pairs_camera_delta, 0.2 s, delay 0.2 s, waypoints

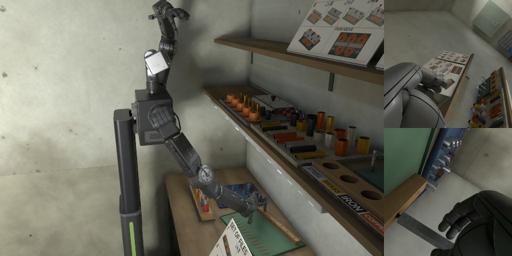R 382 388 1710, 90 11 42, -38 -28 88, 21, tips 13 22 105, 20 56 106, 5 55 106, -8 34 55, -18 32 50. L -55 -455 1447, 41 89 -18, -33 33 88, 81, tips 13 10 103, 18 -89 104, 3 -90 105, -11 -90 102, -24 -88 86. Base. Camera 1816, -2 -95 -32

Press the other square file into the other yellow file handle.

R: position x=+6 y=+4 z=+4 rotation rx=-0.2 ry=+0.1 rz=+0.2 grip=-10 thumb thumb_x=+0 thumb_y=+5 thumb_z=+0 index index_x=+0 index_y=-6 index_z=+0 middle middle_x=+0 middle_y=-6 middle_z=+0 ring ring_x=+0 ring_y=+0 ring_z=+0 little little_x=+0 little_y=+0 little_z=-1 | L: position x=+0 y=+0 z=+0 rotation rx=+0.3 ry=-0.1 rz=+0.1 | base forward=+0 left=+0 turn_left=+0.0
